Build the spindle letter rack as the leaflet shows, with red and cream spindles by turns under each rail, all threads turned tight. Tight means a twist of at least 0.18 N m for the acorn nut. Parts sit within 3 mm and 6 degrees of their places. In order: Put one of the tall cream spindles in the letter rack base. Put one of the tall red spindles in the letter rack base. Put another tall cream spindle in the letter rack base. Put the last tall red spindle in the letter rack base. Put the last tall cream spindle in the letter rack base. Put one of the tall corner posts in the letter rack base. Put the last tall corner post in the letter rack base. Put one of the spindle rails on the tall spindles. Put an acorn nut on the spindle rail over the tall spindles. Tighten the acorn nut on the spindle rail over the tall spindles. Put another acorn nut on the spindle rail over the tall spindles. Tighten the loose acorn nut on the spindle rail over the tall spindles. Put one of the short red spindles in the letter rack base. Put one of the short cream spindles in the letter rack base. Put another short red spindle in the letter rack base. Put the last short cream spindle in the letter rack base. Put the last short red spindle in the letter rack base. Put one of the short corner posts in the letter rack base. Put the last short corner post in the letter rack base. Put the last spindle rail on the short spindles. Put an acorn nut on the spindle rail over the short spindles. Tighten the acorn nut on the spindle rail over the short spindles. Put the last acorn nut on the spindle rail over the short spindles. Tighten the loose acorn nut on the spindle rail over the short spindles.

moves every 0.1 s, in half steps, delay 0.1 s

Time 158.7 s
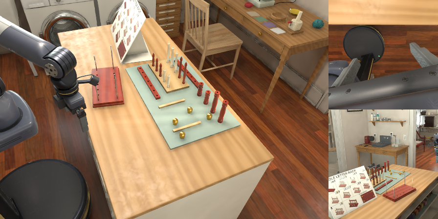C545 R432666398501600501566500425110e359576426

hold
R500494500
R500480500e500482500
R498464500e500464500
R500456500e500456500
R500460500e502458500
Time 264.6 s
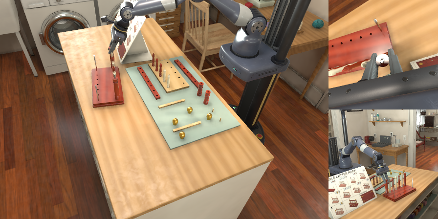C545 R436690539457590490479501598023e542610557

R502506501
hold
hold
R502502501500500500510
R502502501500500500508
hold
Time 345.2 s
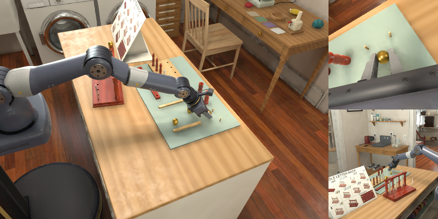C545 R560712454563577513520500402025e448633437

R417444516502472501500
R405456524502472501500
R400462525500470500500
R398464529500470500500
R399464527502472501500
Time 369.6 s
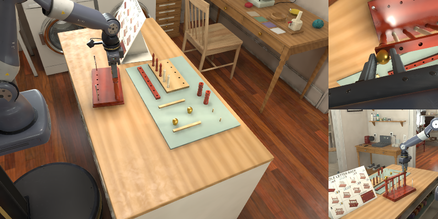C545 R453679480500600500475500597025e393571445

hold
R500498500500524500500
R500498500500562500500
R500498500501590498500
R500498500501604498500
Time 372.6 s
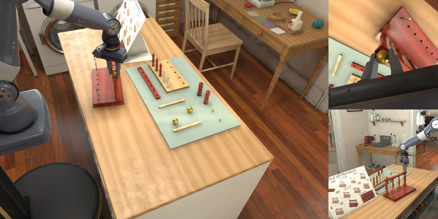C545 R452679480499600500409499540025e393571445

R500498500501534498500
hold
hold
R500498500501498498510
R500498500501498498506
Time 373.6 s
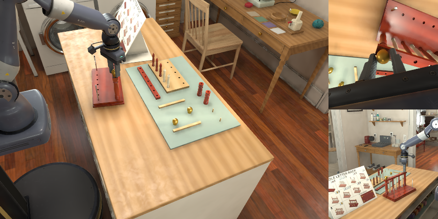C545 R453679480500600500426500567031e393571445

R498500499500402500500
R499498497499394502500
R499498497499390502500
R499500497500390500500
R498500499500390500500
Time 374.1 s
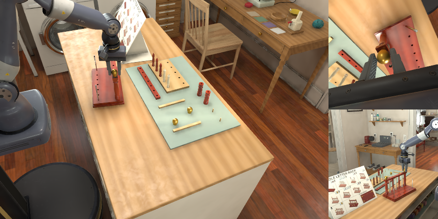C545 R453679480500600500401500484031e393571445

R498498499500392500500
R499498497501392503500
R499498497499392502500
R501500498500392500500
R498500499500392500500
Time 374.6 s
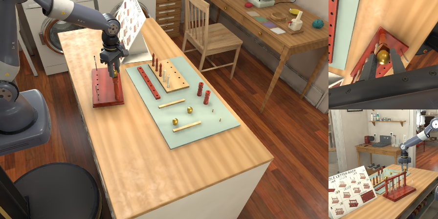C545 R453679480500600500464500407031e393571445

R499498497499392502500
R498498499499392502500
R500500500501392503500
R499500497502392501500
R499498497500394500500
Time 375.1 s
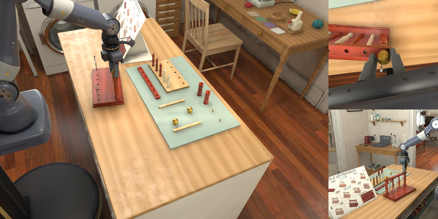C545 R453679480499600500570500428031e393571445

R498498499500390500500
R500500500500390500500
R499500497500392500500
R499498497499394502500
R499498497499392502500
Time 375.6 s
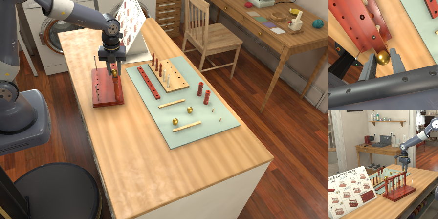C545 R453679480500600500599500514031e393571445

R500500500500392500500
R498500499500392500500
R498498499500390500500
R499498497502394501500
R499498497501398503500
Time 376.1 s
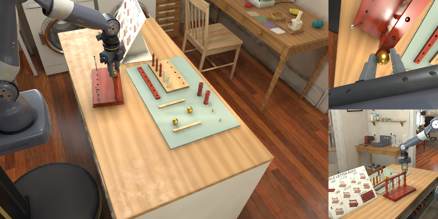C545 R453679480500600500538500593031e393571445

R499500497500406500500
R500500500500442500500
R500498500500482500500
hold
R499498497500500500469
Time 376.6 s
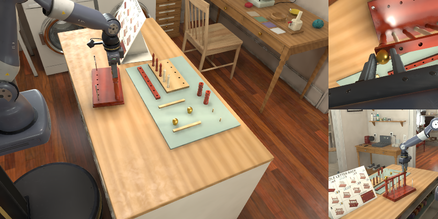C545 R453679480500600500474500597031e393571445

hold
hold
hold
R498500499500508500500
R498500499501542498500
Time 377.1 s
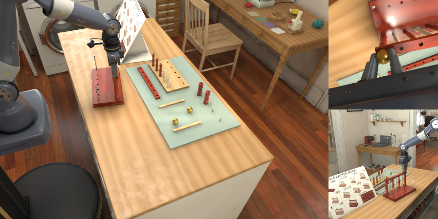C545 R453679480500600500475500597025e393571445

R498500499501578498500
R498500499500598500500
R498500499500606500500
R497500501501610498500
R499500502501610498500
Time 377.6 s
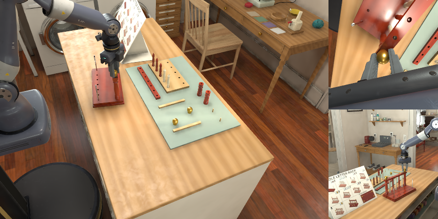C545 R453679480500600500552500585025e393571445

R499500502500610500500
R499500502501608498500
R499500502501608498500
R499500502501610498500
R501500503501608498500
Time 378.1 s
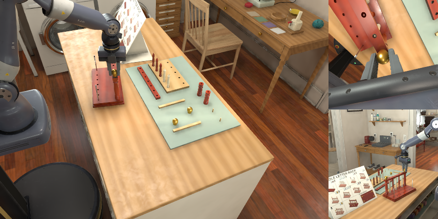C545 R452679480500600500599500487025e393571445

R501500503501608498500
R501500503501608498500
R502500501501610498500
R502500501499610497500
R502500501499610497500
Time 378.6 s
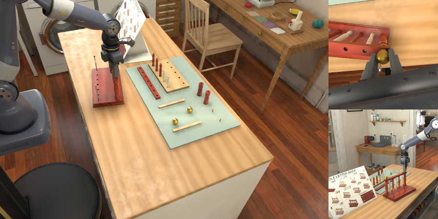C545 R452679480499600500549500413025e393571445

R502498501499610497500
R502498501499608497500
R502498501499610497500
R502498501499608497500
R503498499501608498500
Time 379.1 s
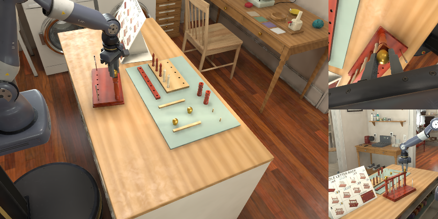C545 R452679480499600500449499414025e393571445

R503498499501608498500
R501498498499610497500
R501498498499608497500
R501498498499608497500
R501498498501608498500
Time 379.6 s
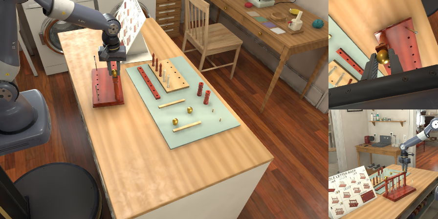C545 R452679480499600500400499499025e393571445

R501498498499604497500
R500498500499590497500
R500498500499556497500
R500498500501520498500
hold
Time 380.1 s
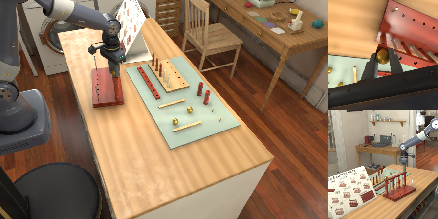C545 R453679480499600500427500568025e393571445

hold
R498498499500498500510
R498498499500498500506
hold
R499500497
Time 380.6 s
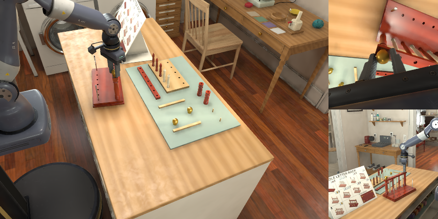C545 R453679480499600500427500568031e393571445

R499500497501494498500
R499500497500460500500
R498500499500422500500
R500500500500400500500
R501498498500394500500
R499498497499392502500
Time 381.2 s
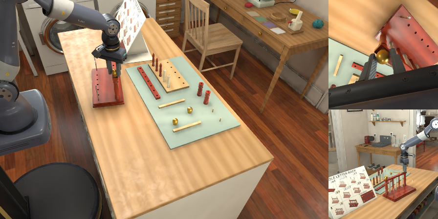C545 R453680480500600500403500524031e393571445

R499498497499390502500
R498500499502392501500
R498500499502392501500
R499498497500392500500
R499498497499392502500
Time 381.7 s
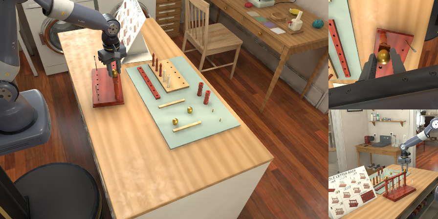C545 R453680480500600500430500429031e393571445

R498500499499394502500
R500500500500392500500
R501498498500390500500
R499498497499392502500
R499500497499390502500
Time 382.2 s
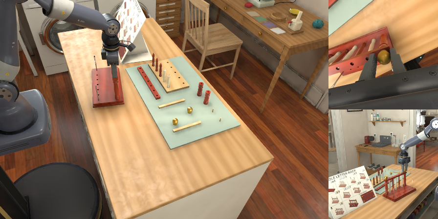C545 R453679480500600500525500403031e393571445

R498500499502392501500
R499498497502390501500
R501498498500394500500
R500500500500390500500
R498500499499390502500
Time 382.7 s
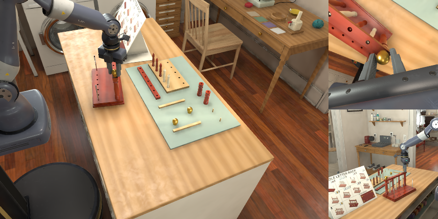C545 R453679480500600500599500483031e393571445

R499498497499392502500
R499498497500392500500
R498498499500392500500
R498498499500392500500
R501500498500392500500
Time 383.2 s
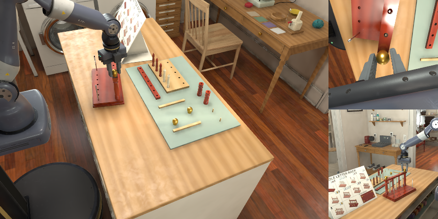C545 R453679480500600500565500576031e393571445

R501500498502392501500
R498500499501398503500
R498498499500408500500
R499498497500446500500
R499498497500480500500
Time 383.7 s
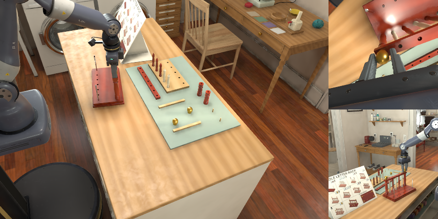C545 R453679480500600500483500598031e393571445

hold
R498500499500500500469
hold
hold
hold
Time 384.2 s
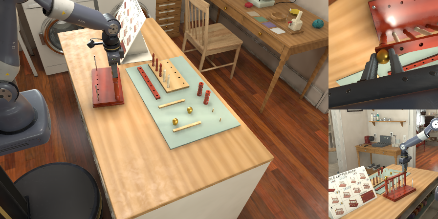C545 R453679480500600500474500597025e393571445

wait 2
R500500500500530500500
R500500500501560498500
R500500500501584498500
R500500500501600498500
R499500502501606498500
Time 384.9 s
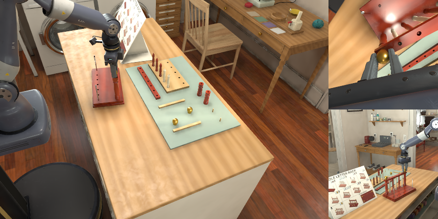C545 R453679480500600500522500597025e393571445

R499500502501610498500
R499500502501612498500
R499500502501610498500
R499500502501610498500
R501500503501610498500
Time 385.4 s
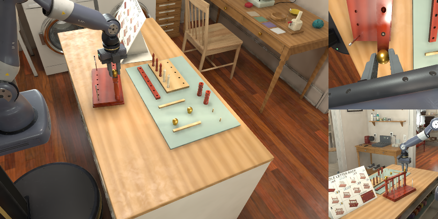C545 R453679480500600500592500540025e393571445

R501500503501610498500
R501500503501612498500
R501500503501610498500
R501500503501612498500
R503500502499612497500
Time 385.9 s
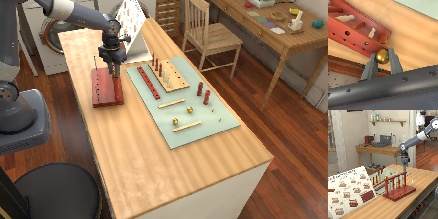C545 R452680480499600500582501442025e393571445

R503500502499608497500
R502500501500610496500
R502500501500608496500
R502498501501590498500
R502498501501574498500
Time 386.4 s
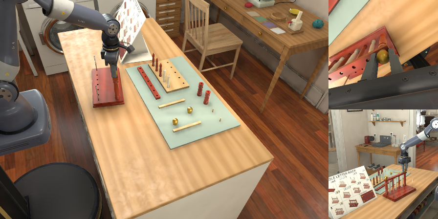C545 R452680480500600500483500401025e393571445

R502498501501568498500
R502498501501566498500
R503498499501566498500
R503498499501566498500
R503498499501566498500
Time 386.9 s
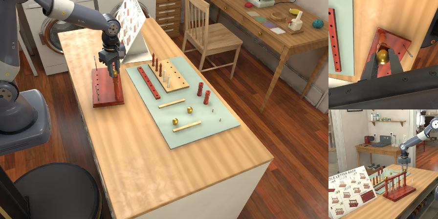C545 R452680480499600500432499427025e393571445

R501498498501566498500
R501498498499568497500
R501500498499566497500
R500500500500548500500
R500500500500532500500
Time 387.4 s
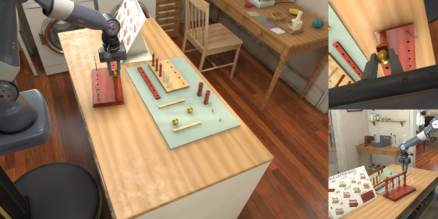C545 R453680480500600500401500484025e393571445

R499500497500488500500
hold
hold
hold
hold
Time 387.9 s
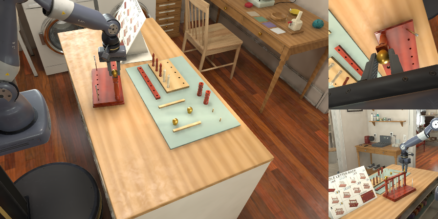C545 R453680480500600500402500482025e393571445

R499500497500514500500
R499500497500532500500
R498498499501540498500
R500498500501538498500
R499498497500524500500
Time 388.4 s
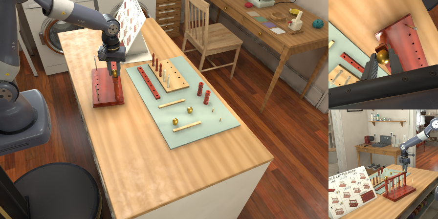C545 R453680480500600500400500507025e393571445

R499498497
hold
hold
R499498497500500500510
R499498497500500500508
hold
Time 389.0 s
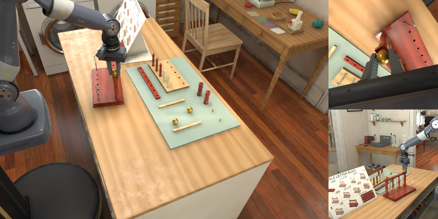C545 R453680480500600500401500511025e393571445

hold
R498482499
R498452499
R502436501498494499500
R506440506496480500500
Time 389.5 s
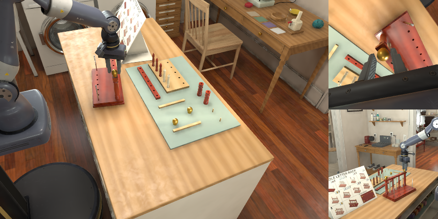C545 R453675480500600500401500511033e391570443

R514458515493470500494
R529480530493466500500
R537502540493464500500
R540514542494464499500
R539520544494464499500
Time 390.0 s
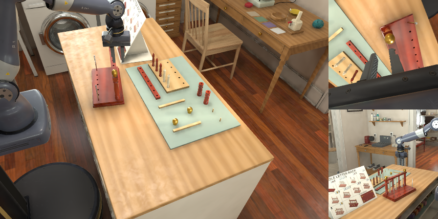C545 R458666486501600494401500484027e393572447

R538520543492464498500
R539520541493464496500
R539520541496464495500
R538520543495464497500
R539518541493466496500
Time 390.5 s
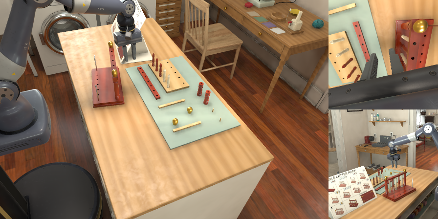C545 R470672498506599489413500451027e403581458

R538520543496464495500
R538520543497464494500
R540518542497464494500
R540518542497464494500
R539520544497464494500
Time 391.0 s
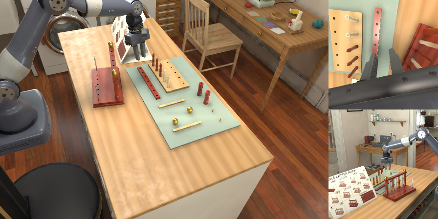C545 R481678510515598487435500424027e410591467

R538520545497464494500
R539518544497464494500
R539518541498464492500
R537524540498466492500
R537532535500464493500
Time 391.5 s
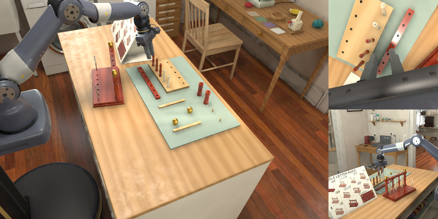C545 R493684523524596490465500406027e416603475

R532538525500468493500
R523536511500476496500
R513526505500484496500
R507512500
R499502497500498500500
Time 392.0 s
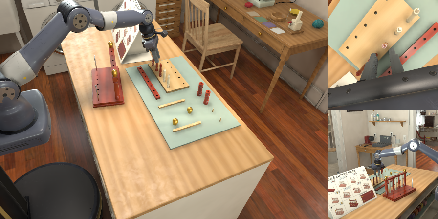C545 R500693529531595497490500401027e420612478

hold
hold
R512526491
R526556487
R527564490
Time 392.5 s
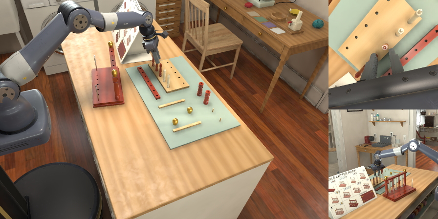C545 R501696529531595497491500400027e421614478

R520554493
R509530496
hold
hold
R498498499501500498473
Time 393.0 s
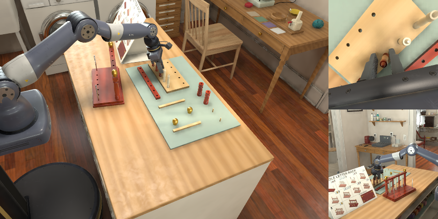C545 R506708527531595497491500400027e426622479

hold
hold
R499496497
hold
R499498497
